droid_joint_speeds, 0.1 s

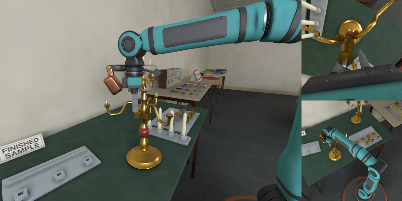R joints -38 -3 101 -1 82 -23, 511 348 236, 0 -1 -100, -87 49 -1, 36. Base. Camera 67 605 411, 77 -58 -28, -60 -80 1

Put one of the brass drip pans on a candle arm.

[0.00, -0.01, -0.28, 0.00, 0.28, -0.01, 0.67, 0.000, 0.000, 0.00]
